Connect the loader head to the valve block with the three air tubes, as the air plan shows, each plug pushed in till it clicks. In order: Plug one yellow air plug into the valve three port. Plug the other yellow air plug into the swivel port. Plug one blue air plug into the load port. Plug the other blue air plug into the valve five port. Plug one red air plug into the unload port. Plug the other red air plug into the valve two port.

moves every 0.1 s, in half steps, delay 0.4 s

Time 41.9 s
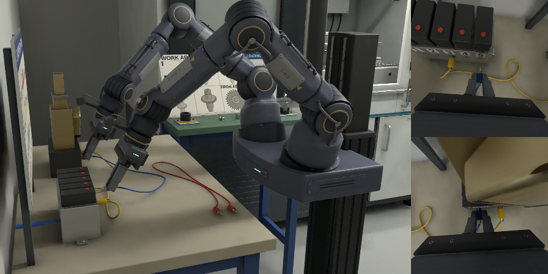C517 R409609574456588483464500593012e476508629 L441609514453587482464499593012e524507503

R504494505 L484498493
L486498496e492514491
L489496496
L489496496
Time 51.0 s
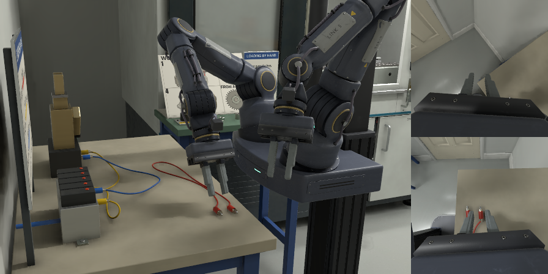C517 R510608505522587455410500456025e478519597 L540582470483587453406499533025e605481523

hold
R499498506 L501498504
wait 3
R501510502
R502524499
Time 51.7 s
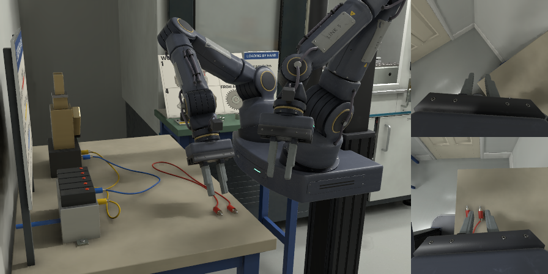C517 R510608505521587455410500456025e478519598 L540582470483587453406500533025e605481523

R502540499
R502546499
R503540500
R501528502
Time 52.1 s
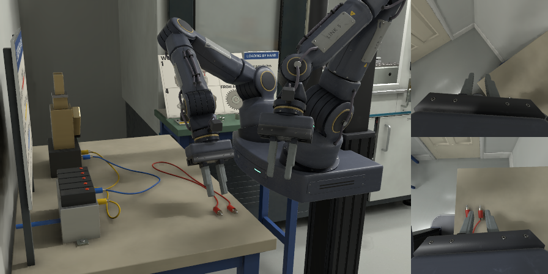C517 R509609505521587455410500456025e477519598 L540582471483587453406500533025e605481523

R503514503
hold
hold
R500498503500500500475
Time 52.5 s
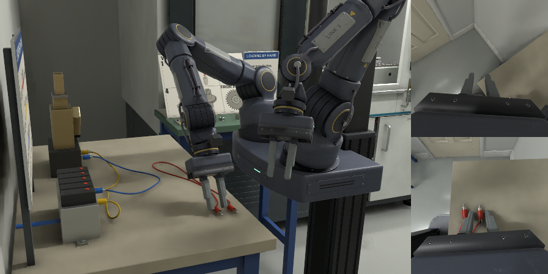C517 R510617505521587455410500456025e477523594 L540582471483587453406500533025e605481523

hold
hold
hold
hold
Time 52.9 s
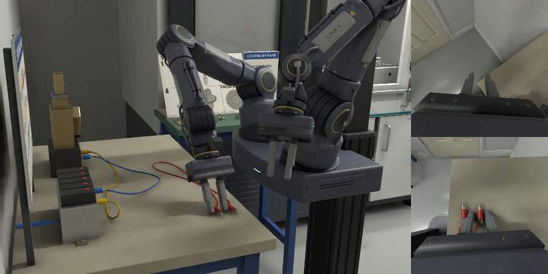C517 R510619505521587455410500456025e477524593 L540582471483587453406500533025e605481523

hold
hold
hold
R501482502500502500500
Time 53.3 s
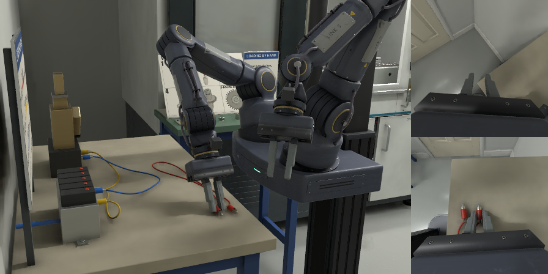C517 R509619505521587455410500456013e477524593 L540582471483587453406500533025e605481523

R500464503500506500500
R495438507498512501500
R485424517498520501500
R463430540500528500500e513438558
R443448563500534500500
R427472579499536498500
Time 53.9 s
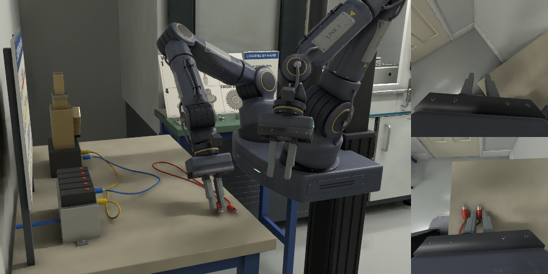C517 R509615505521587455409500458012e478522594 L540582471483587453406500533025e605481523

R422488585500536500500
R421498587500534500500
R421498587500534500500
R420498589500536500500
